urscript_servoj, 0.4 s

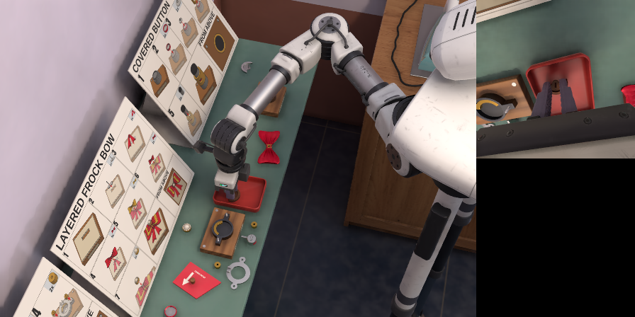R joints 32 95 -96 122 -88 83 -111, 602 195 25, 0 0 -100, 34 -94 0, 15. Torso joints 630. Base. Camera -22 979 1550, 36 -46 -81, -81 -59 -2
servoj([0.5597, 1.6585, -1.6705, 2.1214, -1.5430, 1.4425, -1.9326])
rq_move(220)
set_torso([0.630])
set_base([0.000, 0.000, 0.0000])

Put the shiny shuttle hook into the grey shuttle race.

servoj([0.5572, 1.6639, -1.6646, 2.1202, -1.5354, 1.4486, -1.9324])
rq_move(225)
